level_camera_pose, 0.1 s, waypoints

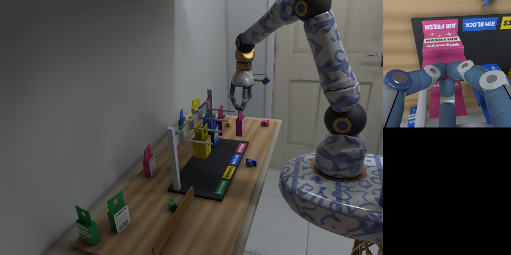R 165 461 1152, -8 100 -6, -80 -10 -59, 1, tips 0 -7 146, 6 3 146, -9 6 147. Base. Camera 673, -3 42 91, 100 7 0
R541615538492600494420490441001t500500500i500500500m500500500 B500500500

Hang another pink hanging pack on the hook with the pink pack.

R541615538492599494420490441000t500509496i490496495m512492492
